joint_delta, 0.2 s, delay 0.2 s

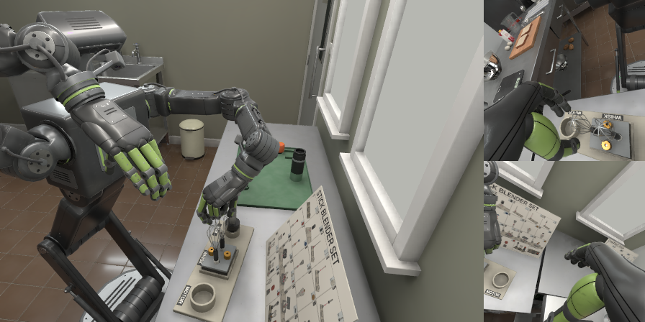R joints 3 137 29 116 120 -62 44, 392 -245 443, 0 0 -100, 100 0 0, 96, tips 15 -12 123, 21 106 124, 4 106 125, -13 107 122, -28 104 102. L joints 96 10 -94 67 133 -83 -81, 447 -46 216, 1 0 -100, 72 69 1, 42, tips 15 -16 124, 24 -73 125, 6 -73 125, -10 -40 66, -22 -39 59. Torso joints 443. Base. Camera 709 -551 721, -32 80 -51, 92 39 3

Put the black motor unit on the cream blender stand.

R499499498504497503503500 L506606492515496528543529t500513500i500483500m500483500r500500500l500500499 T502 B500500500
